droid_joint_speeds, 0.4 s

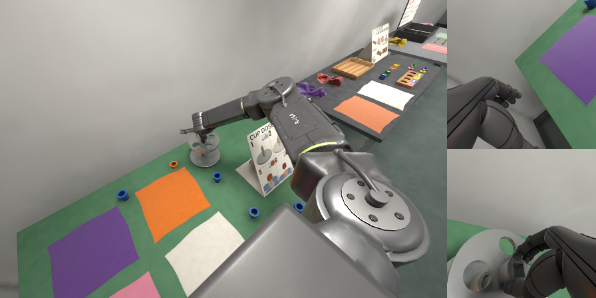R joints 85 43 -120 74 -131 51 -84, 625 -357 988, 1 -2 -100, 80 -61 2, 27, tips 14 18 105, 21 57 105, 7 58 105, -9 36 47, -18 35 43. L joints 44 98 -87 118 28 -22 65, 370 432 1000, 0 0 -100, -100 0 0, 81, tips 13 10 103, 18 -89 104, 3 -90 105, -11 -90 102, -24 -88 86. Torso joints 899. Base. Head -40 48. Camera 116 -51 1567, 51 -43 -75, -64 -77 0

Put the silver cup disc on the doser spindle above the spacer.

[-0.02, -0.02, 0.00, -0.01, -0.02, 0.00, 0.05, 0.85, 0.000, 0.000, 0.000, 0.000, 0.000, 0.000, 0.000, 0.000, 0.000, 0.000, 0.000, 0.000, 0.000, 0.000, 0.000, 0.00, 0.00, 0.00, 0.00, 0.00, 0.00, 0.00, 0.00, 0.000, 0.000, 0.000, 0.000, 0.000, 0.000, 0.000, 0.000, 0.000, 0.000, 0.000, 0.000, 0.000, 0.000, 0.000, 0.000, 0.000, 0.000, 0.000, 0.00, 0.00]
